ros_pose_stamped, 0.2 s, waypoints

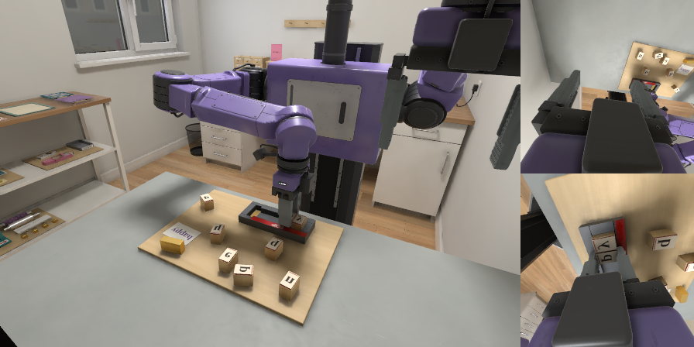R 377 23 45, 1 0 -100, 100 0 1, 35. L 554 252 328, 0 0 -100, 0 -100 0, 94. Camera 889 216 436, -79 -41 -46, -47 88 1
right_pose: {position: {x: 0.3765, y: 0.0233, z: 0.0449}, orientation: {x: 0.708, y: 0.706, z: 0.002, w: 0.002}}
right_gripper: {position: 0.0349}
left_pose: {position: {x: 0.5540, y: 0.2522, z: 0.3275}, orientation: {x: -1.000, y: 0.000, z: 0.000, w: 0.000}}
left_gripper: {position: 0.0940}

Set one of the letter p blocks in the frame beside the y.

right_pose: {position: {x: 0.3760, y: 0.0244, z: 0.0441}, orientation: {x: 0.708, y: 0.706, z: 0.002, w: 0.001}}
right_gripper: {position: 0.0002}
left_pose: {position: {x: 0.5538, y: 0.2522, z: 0.3276}, orientation: {x: -1.000, y: 0.000, z: 0.000, w: 0.000}}
